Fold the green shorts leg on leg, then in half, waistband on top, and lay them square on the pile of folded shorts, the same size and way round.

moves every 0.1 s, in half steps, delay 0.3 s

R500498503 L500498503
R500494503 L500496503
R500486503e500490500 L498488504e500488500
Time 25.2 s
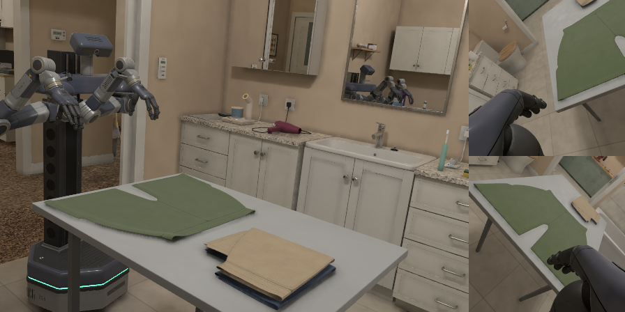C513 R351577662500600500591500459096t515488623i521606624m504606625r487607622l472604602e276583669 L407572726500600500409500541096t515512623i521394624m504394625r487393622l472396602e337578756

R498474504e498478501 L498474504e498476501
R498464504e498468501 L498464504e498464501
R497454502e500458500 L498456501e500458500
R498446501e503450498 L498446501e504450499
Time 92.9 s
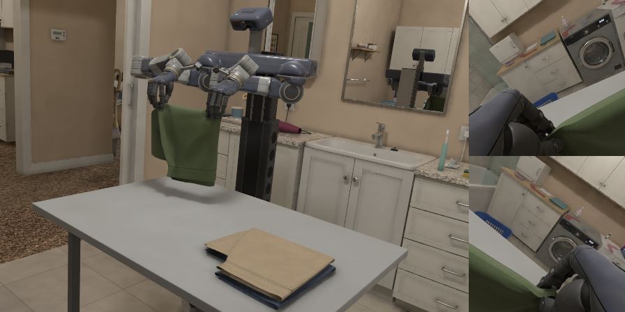C513 R443549647499596472455474414002t513536623i522551626m504554625r487547622l472549609e401521745 L489550622477596484545525586002t521467625i521448626m503451624r488457620l472451609e491525725

B509573489
B509573489
Rt508538480 B509573489
B509572489
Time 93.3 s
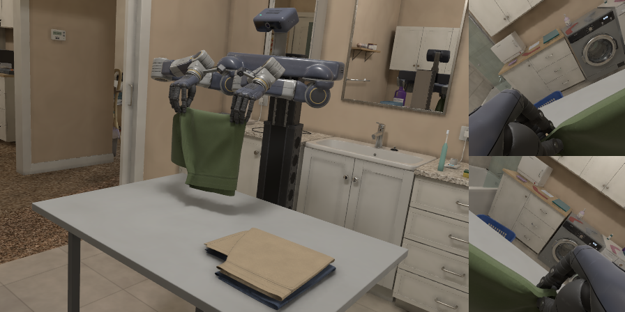C513 R465549632498596472452474416002t512536623i522551626m504554625r487547622l472549609e427521731 L511550606476596485548525584002t521467625i521448626m503451624r488457620l472451609e515525708

B509570488
B508569489
B508567490
B508565490
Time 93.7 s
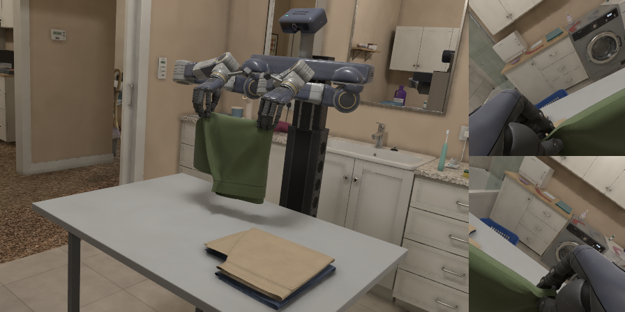C513 R487549616497596472449474418002t512536623i522551626m504554625r487547622l472549609e452521716 L532550588476596485551525582002t521467625i521448626m503451624r488457620l472451609e540525690

B508562490
Lm502511495 B507558491
L501498502 B507555491
B506551492
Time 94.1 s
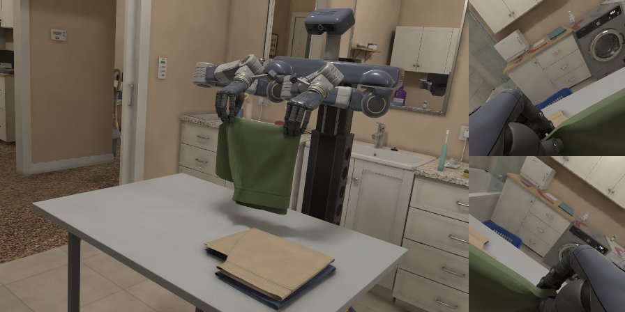C513 R506549600496596472447474419002t512536623i522551626m504554625r487547622l472549609e475521702 L550550571475596486553525581002t521466625i521448626m503451624r488457620l472451609e562525673

B506547492
Lm500511494 B505543493
B504538494
B504533495
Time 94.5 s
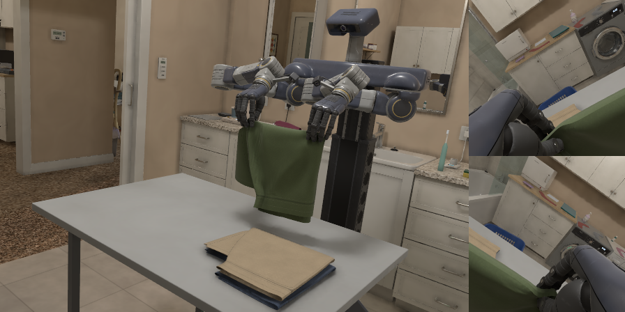C513 R522549587495596472444474421002t512536623i522551626m504554625r487547622l472549609e494521689 L565550557475596487555525579002t522467625i521448626m505451625r488457620l472451609e580525658

B504528496
B503523496
B502518497
B501512498
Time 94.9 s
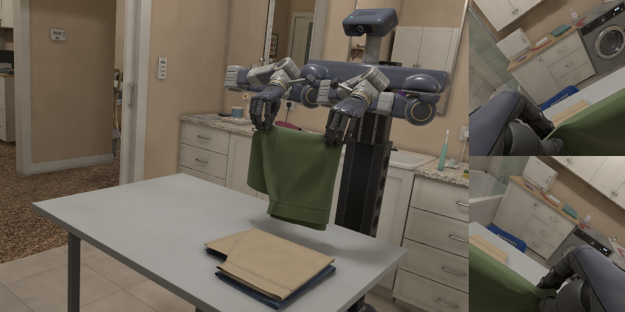C513 R532549578495596472443474422002t512536623i522551626m504554625r487547622l472549609e507521680 L575550547475596487557525578002t522467625i521448626m506452625r488457620l472451609e592525647

B500507499
hold
hold
hold
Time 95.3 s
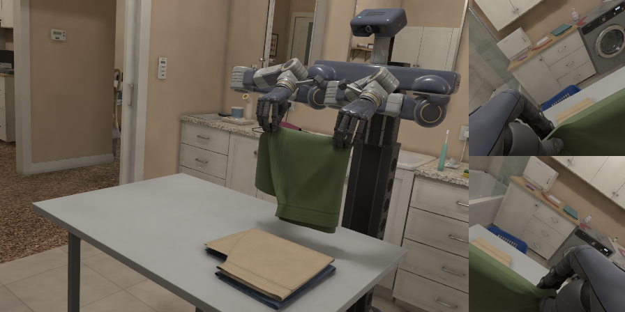C513 R537549574494596473442474422002t512536623i522551626m504554625r487547622l472549609e513521676 L579550542475596488557525578002t522467625i521448626m506452625r488457620l472451609e598525642

hold
hold
hold
hold
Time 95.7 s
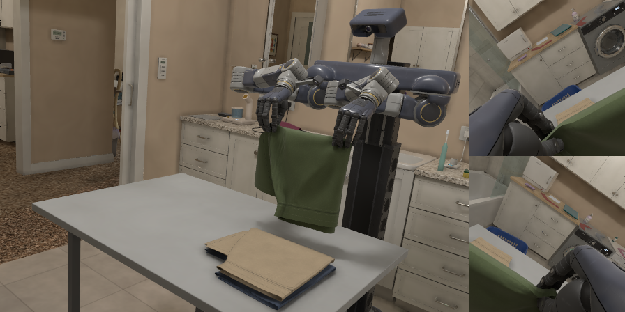C513 R536549575495596472442474422002t512536623i522551626m504554625r487547622l472549609e513521676 L579550543475596487557525578002t522467625i521448626m506452625r488457620l472451609e599525642

hold
hold
hold
hold
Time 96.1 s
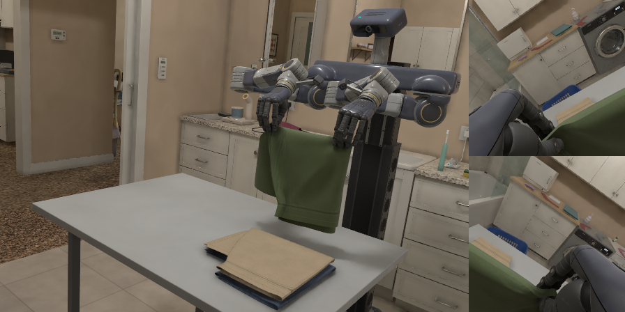C513 R537549574495596472442474422002t512536623i522551626m504554625r487547622l472549609e513521675 L579550543475596487557525578002t522467625i521448626m506452625r488457620l472451609e599525642

hold
hold
hold
hold
